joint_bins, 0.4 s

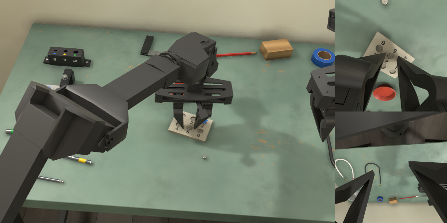R joints 62 21 63 -3 97 59, 282 -68 245, 3 -4 -100, -5 100 -4, 66. L joints 40 52 52 0 76 36, 488 107 19, -1 0 -100, 7 100 0, 23. Camera -39 232 667, 65 -9 -75, -9 -99 5

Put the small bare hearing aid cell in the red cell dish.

128 128 128 128 128 128 255 131 109 155 125 108 102 88
